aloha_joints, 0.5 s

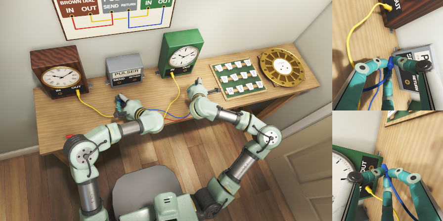R joints 143 50 -123 117 -142 97 59, 563 -352 74, 74 -36 -57, -51 25 -82, 5, tips 0 -15 146, 8 4 146, -7 3 146. L joints 132 2 -108 97 -144 120 74, 562 27 75, 76 40 -51, 45 24 86, 7, tips 0 20 146, 6 -4 145, -6 -3 145. Torso joints 56. Base. Camera 87 99 995, 37 -26 -89, -30 -94 14
[2.306, 0.035, -1.884, 1.699, -2.517, 2.096, 1.287, 0.05, 0.000, 0.020, 0.146, 0.006, -0.004, 0.145, -0.006, -0.003, 0.145, 2.493, 0.878, -2.148, 2.034, -2.485, 1.687, 1.030, 0.04, 0.000, -0.015, 0.146, 0.008, 0.004, 0.146, -0.007, 0.003, 0.146, 0.056, 0.000, 0.000, 0.000]

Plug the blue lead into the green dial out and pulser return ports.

[2.199, 0.004, -1.831, 1.688, -2.598, 1.755, 1.284, 0.00, 0.000, 0.013, 0.143, -0.002, 0.001, 0.140, 0.002, 0.002, 0.140, 2.359, 1.073, -2.065, 2.057, -2.492, 1.260, 0.890, 0.00, 0.000, -0.010, 0.144, 0.001, 0.000, 0.143, 0.000, 0.000, 0.142, 0.056, 0.000, 0.000, 0.000]
